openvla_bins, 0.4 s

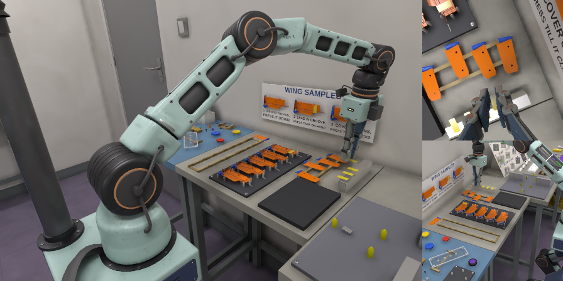R 411 40 795, 2 88 47, 85 -26 46, 12. Base. Camera 423, -7 -92 -38

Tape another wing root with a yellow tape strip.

102 123 141 134 178 149 17 128 128 128
